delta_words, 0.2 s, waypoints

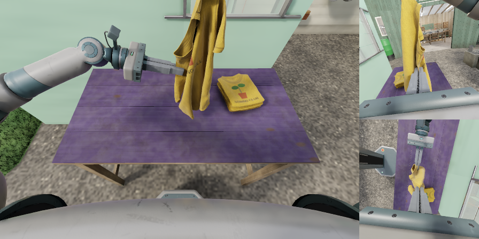R 68 132 411, 1 100 8, 0 -8 100, 2. L 1 340 404, 97 24 0, 0 0 -100, 3. Base. Head 0 58. Camera 651, 0 85 53, 100 0 0

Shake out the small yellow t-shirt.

R down 1 near 1 tipaway 0 close 2 L left 9 up 1 near 1 tipleft 2 close 3 B500500500
